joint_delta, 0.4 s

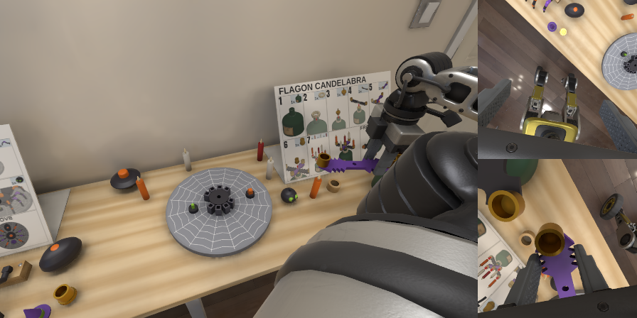R joints 98 134 -95 115 -95 92 -61, 123 -564 965, 0 0 -100, -66 76 0, 41. L joints 151 11 -122 72 -31 99 -132, 399 64 1298, 0 0 -100, 0 -100 0, 110. Torso joints 437. Base. Head -48 41. Camera 96 -63 1318, 50 -56 -66, -74 -67 0

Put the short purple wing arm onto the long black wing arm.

R443514609378548546674492 B500500500
